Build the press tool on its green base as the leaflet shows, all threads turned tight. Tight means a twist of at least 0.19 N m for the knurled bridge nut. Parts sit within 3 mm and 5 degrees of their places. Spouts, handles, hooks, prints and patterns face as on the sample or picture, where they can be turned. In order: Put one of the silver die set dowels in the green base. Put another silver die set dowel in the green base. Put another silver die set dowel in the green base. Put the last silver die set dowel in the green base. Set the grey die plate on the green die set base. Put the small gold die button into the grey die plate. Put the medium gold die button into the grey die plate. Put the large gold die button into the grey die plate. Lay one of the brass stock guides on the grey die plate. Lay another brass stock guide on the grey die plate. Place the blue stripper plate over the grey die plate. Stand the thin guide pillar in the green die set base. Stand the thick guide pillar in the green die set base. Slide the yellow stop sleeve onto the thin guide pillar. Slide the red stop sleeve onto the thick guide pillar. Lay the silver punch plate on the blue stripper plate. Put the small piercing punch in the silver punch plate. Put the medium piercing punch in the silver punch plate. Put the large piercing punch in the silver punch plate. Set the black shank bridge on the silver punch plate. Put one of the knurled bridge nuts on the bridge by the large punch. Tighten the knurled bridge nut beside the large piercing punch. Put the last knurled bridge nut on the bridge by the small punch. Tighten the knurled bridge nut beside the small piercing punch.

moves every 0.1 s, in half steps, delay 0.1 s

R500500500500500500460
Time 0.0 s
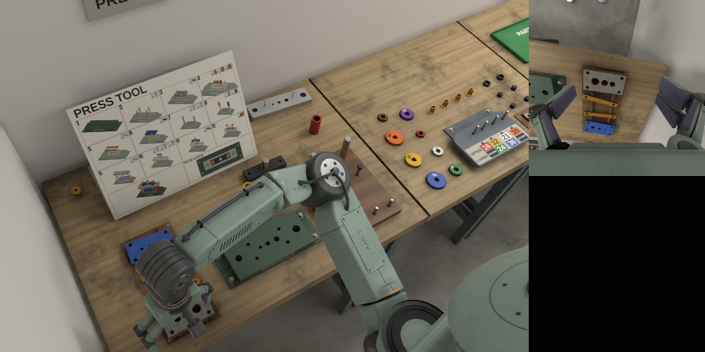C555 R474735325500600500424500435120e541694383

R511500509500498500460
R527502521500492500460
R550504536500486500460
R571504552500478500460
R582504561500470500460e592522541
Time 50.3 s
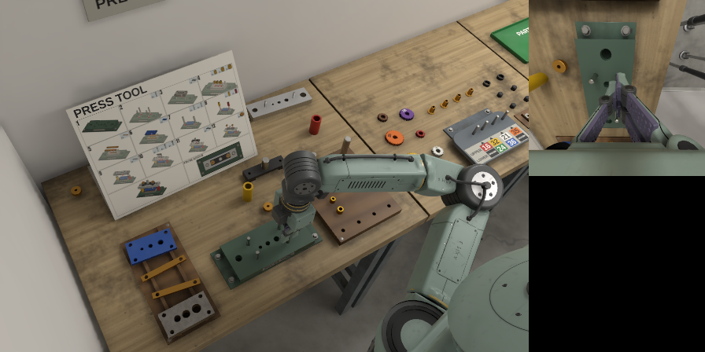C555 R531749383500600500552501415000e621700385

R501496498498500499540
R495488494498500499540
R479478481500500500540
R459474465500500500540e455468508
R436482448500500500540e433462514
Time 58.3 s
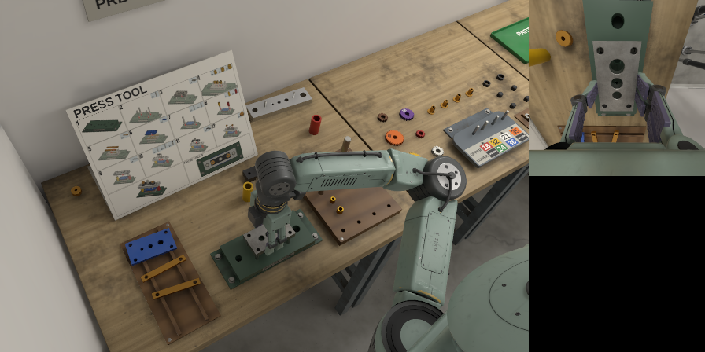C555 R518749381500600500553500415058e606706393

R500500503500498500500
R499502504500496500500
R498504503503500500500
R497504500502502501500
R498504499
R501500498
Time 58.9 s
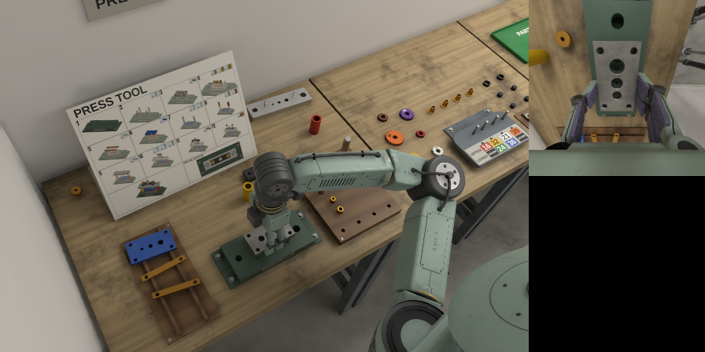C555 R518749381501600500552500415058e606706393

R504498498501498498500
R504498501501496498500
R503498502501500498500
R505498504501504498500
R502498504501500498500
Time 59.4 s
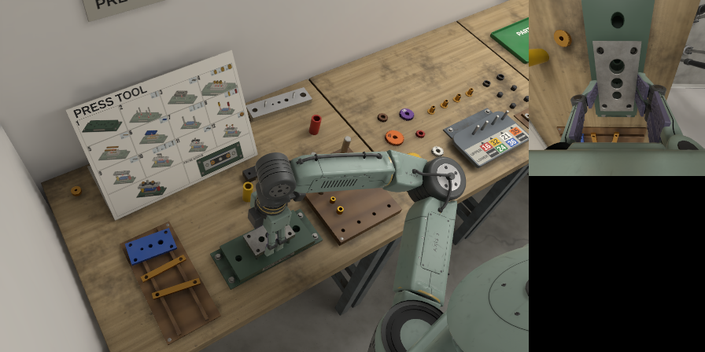C555 R518750381499600500552500415058e607707393

R499498504501496498500
R498498503
R498498503
R499498502502500501500
R502498501
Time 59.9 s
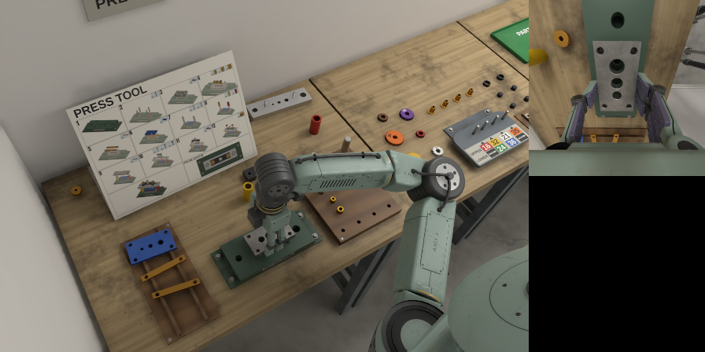C555 R518750381500600500552500415058e606707393

hold
hold
R502500501501500498510
R502500501501500498506
hold
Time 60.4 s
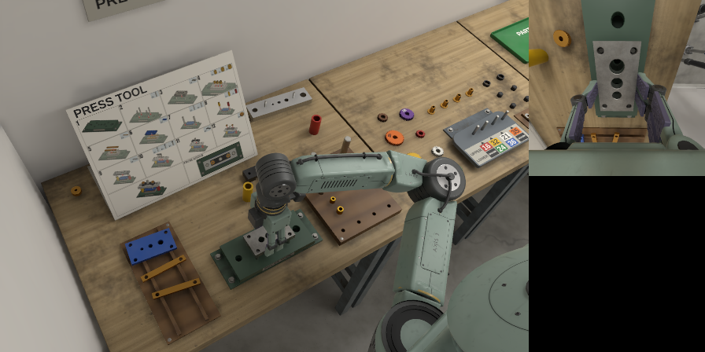C555 R518750381499600500552500415058e607707393

hold
hold
hold
R500488500
R498476499e495482496
R488478493e486480499
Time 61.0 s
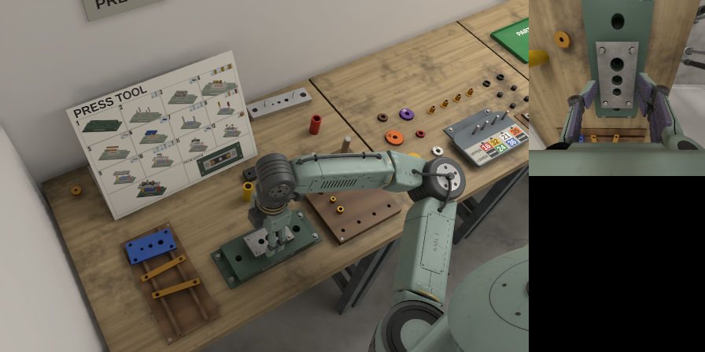C555 R519750381500600500552500415064e606707393

R475490486e475486503
R471496482
R474498485
R485498491
hold
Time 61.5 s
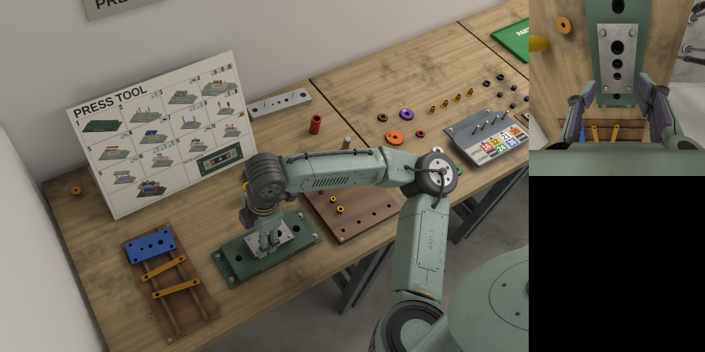C555 R514746378500600500552500415064e600703394

hold
hold
R500500500500500500460
R500500500500500500460
R500500500500500500460
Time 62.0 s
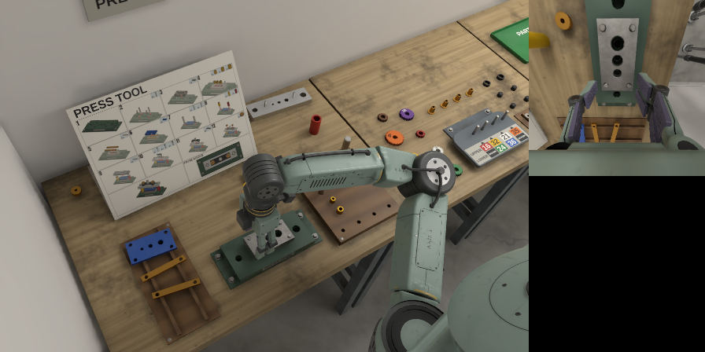C555 R512746377500600500552500415061e600703394

R500500500500500500460
R500500500500500500460
R500500500500500500460
R500500500500500500467
hold
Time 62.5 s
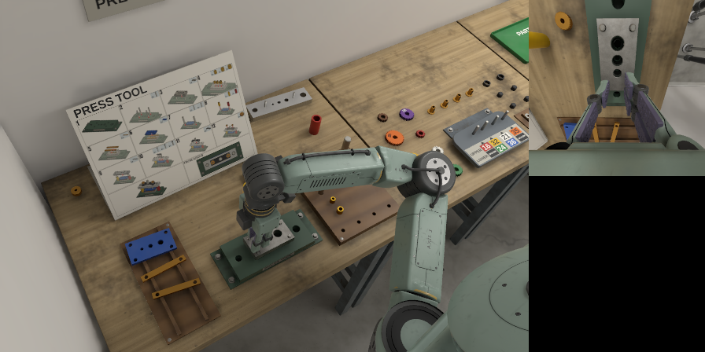C555 R512746377500600500552500415020e600703394

hold
hold
hold
hold
hold
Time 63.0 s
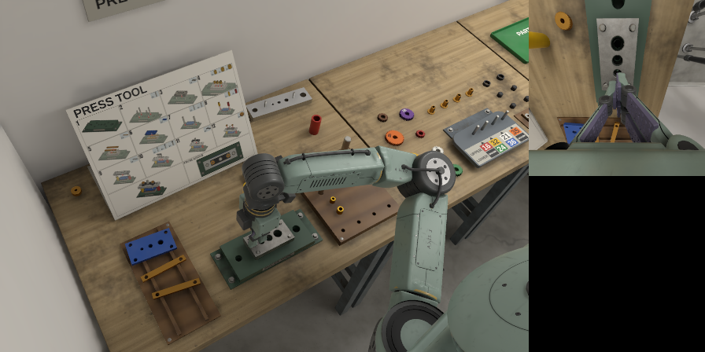C555 R512746377500600500552500415000e600703394

hold
R500504500
R500508500
R500510500
R500512500
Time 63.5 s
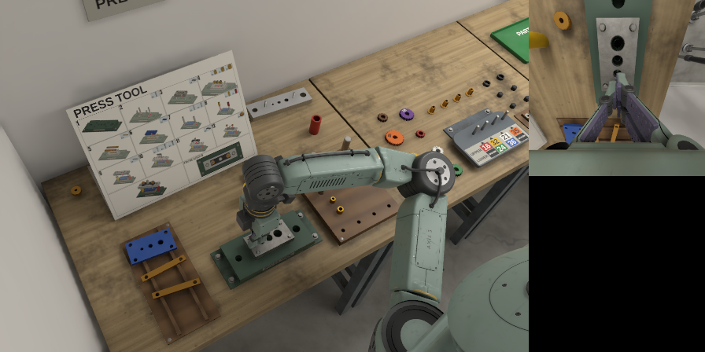C555 R512747377500600500552500415000e600703394

R500512500
R500512500
R500510500
R500510500
R500514500
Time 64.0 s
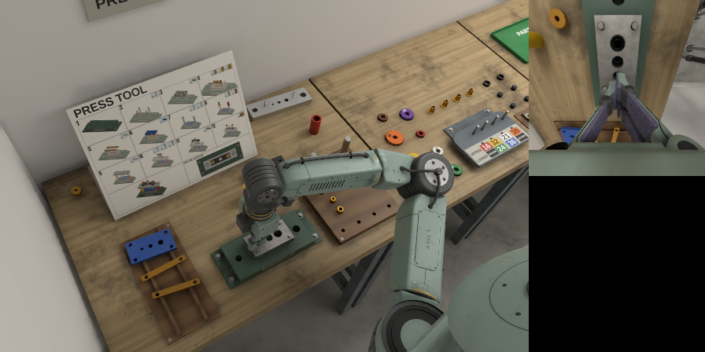C555 R512750377500600500552500415000e600705395

R502518501
R502522501
R500526503
R499530502
R499532502e499504502
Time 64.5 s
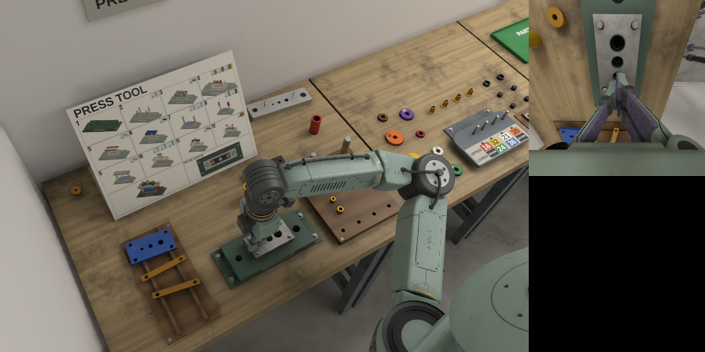C555 R513751377499600500553500415000e600706395

R500530503e500502500
R500528503
R500532503
R500534503
R500536503
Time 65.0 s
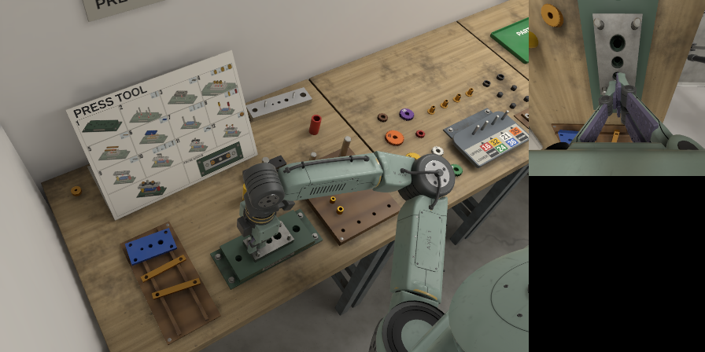C555 R512753377499600500552501415000e601707395

R500540503
R498504503500500500500
R500502503500500500500
hold
hold
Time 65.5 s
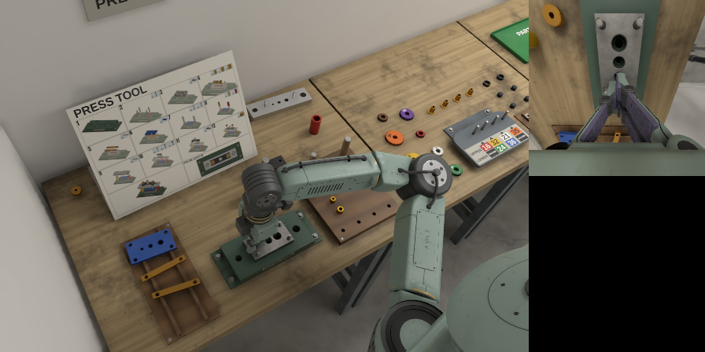C555 R512754378500600501552501415000e600707395

R500502500
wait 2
R500496500498500499500
R503490500
R509474507500496500500
R522458517500490500500
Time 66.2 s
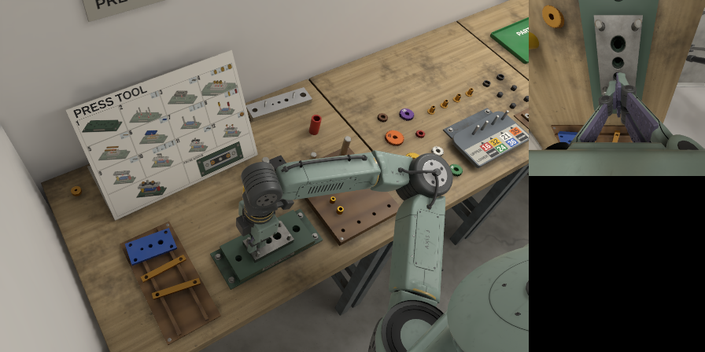C555 R512753378500600500552500415000e600707395

R544454534500472500500e548484484
R565464550500454500500e572478472
R574478558500442500500e581474464
R573488556500438500500e570492468
R566496551500436500500e562496469
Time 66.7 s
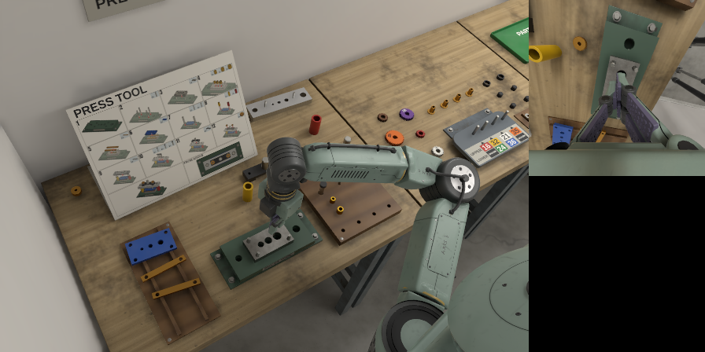C555 R523744386500600500571500430000e614702389

R563498549501436498500e554504473
R563500549501436498500e552496469
R563502549500436500500e548502471
R568504553500434500500e549496467
R570506554501436498500e546506470
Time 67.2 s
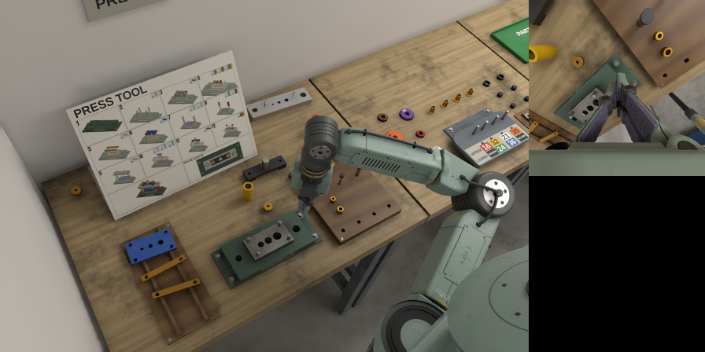C555 R543743401500600500599500486000e629703382

R571512555501442498500e540498468
R571522555500446500500e539506469
R554528542500464500500e530516480
R532532525501482498500e519522492
R514524511
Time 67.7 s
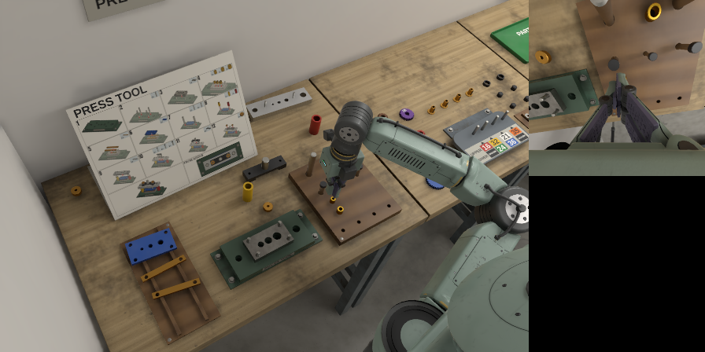C555 R559746414500600499595501532000e639705374

hold
hold
R498500499
hold
hold
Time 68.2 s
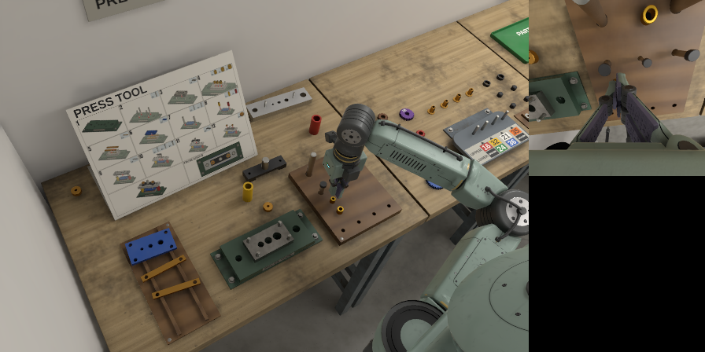C555 R562750416500600500593500537000e640706374

R500500500500500500526
hold
hold
hold
hold
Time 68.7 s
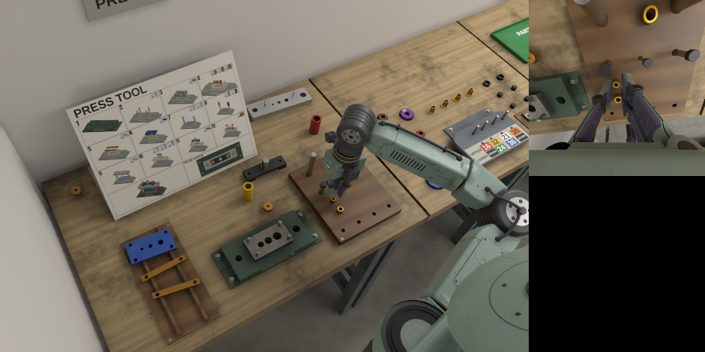C555 R562750416500600500593500537014e640706374

hold
hold
hold
R497514500
R497526500
R497528500
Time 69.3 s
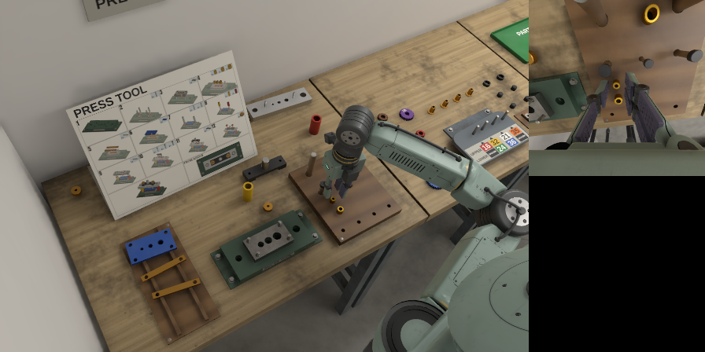C555 R562752416500600500593500537026e640707374

R500520500
hold
R500504500
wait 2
R500500500500500500474
hold
